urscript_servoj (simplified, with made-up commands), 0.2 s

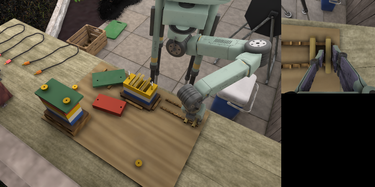R joints -70 108 86 119 72 108 149, 573 134 40, -26 30 -92, 33 92 21, 23. Torso joints 616. Base. Camera 1076 -22 824, -59 -13 -80, -21 98 0
servoj([-1.2277, 1.8920, 1.5025, 2.0836, 1.2614, 1.8775, 2.6019])
rq_move(207)
set_torso([0.616])
set_base([0.000, 0.000, 0.0000])

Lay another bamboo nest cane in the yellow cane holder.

servoj([-1.2279, 1.8931, 1.5009, 2.0828, 1.2596, 1.8789, 2.6025])
rq_move(255)
set_base([0.000, 0.000, -0.0002])
